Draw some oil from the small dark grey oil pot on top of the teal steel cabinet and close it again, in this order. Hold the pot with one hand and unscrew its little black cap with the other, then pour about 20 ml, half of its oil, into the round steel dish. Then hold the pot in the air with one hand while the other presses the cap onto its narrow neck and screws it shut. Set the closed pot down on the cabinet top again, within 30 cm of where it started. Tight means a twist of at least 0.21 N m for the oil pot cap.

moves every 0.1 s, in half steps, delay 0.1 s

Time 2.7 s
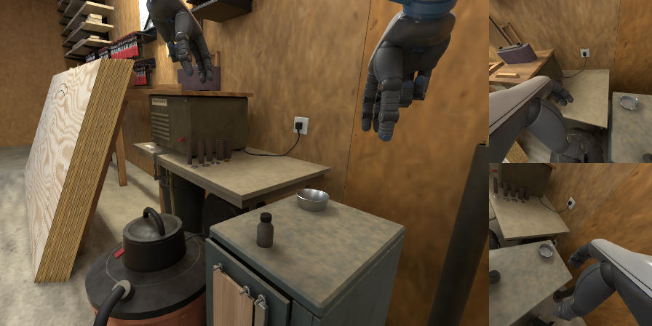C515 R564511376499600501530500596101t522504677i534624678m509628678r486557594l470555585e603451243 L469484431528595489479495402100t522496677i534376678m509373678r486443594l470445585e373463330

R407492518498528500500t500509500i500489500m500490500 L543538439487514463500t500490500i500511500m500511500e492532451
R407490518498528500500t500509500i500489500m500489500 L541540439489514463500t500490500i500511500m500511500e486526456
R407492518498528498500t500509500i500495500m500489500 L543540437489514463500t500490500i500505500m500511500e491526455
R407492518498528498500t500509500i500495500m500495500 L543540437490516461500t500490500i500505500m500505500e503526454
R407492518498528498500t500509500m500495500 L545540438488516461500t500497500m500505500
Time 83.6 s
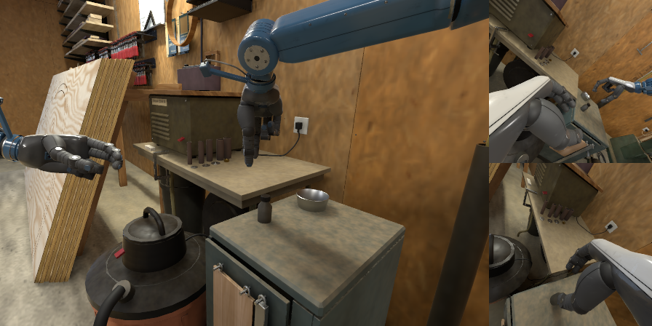C515 R504537415500600500505500600065t521524677i534610678m509610678r486557593l470555584e602451331 L414540398589523461462491408056t521472677i534395678m509395678r486443594l469445585e307491298

R500498498
hold
hold
hold
hold
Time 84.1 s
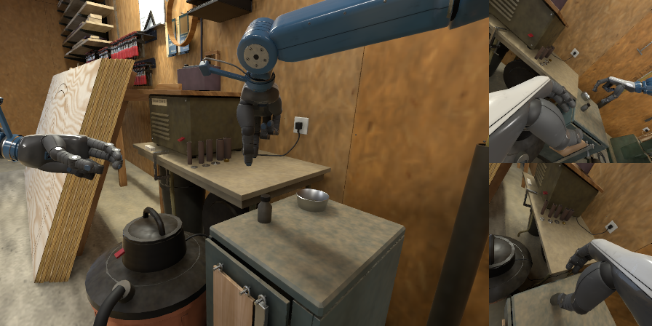C515 R503536415500600500505500600065t521524677i534610678m509610678r486557593l470555584e602451332 L414540398589523461462491408056t521472677i534395678m509395678r486443594l469445585e306491298

hold
hold
hold
hold
hold
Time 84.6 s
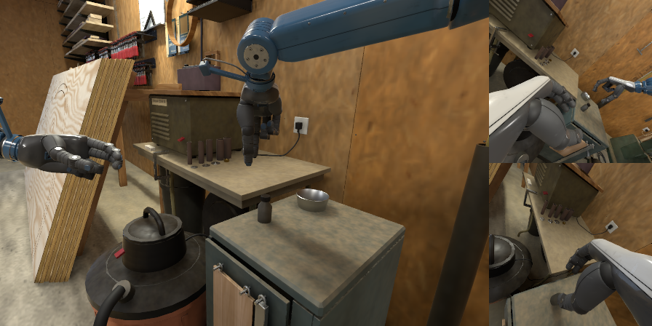C515 R503536415500600500505500600065t521524677i534610678m509610678r486557593l470555584e601451332 L414540397589523461462491408056t521472677i534395678m509395678r486443594l469445585e306491298

hold
hold
hold
hold
hold
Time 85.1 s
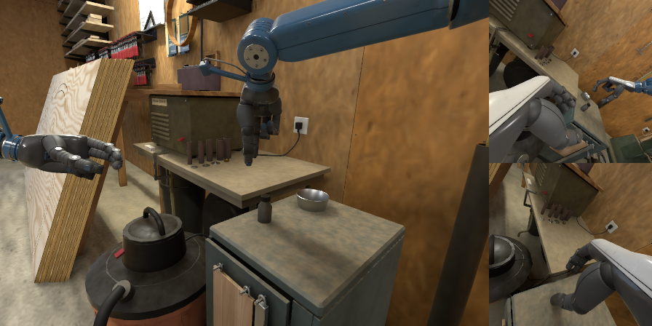C515 R503536415500600500505500600065t521524677i534610678m509610678r486557593l470555584e601451332 L414540398589523461462491408056t521472677i534395678m509395678r486443594l469445585e306491298

hold
hold
hold
hold
hold
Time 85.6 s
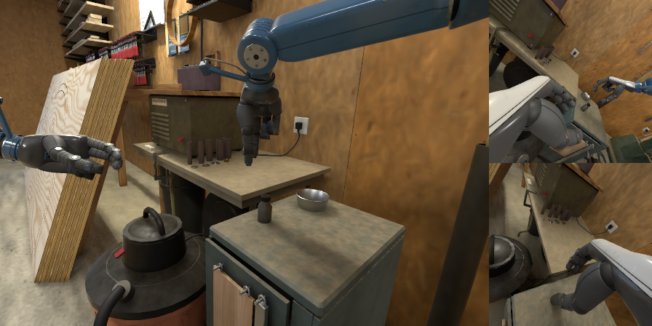C515 R503536415500600500505500600065t521524677i534610678m509610678r486557593l470555584e601451332 L414540398589523461462491408056t521472677i534395678m509395678r486443594l469445585e306491298

done
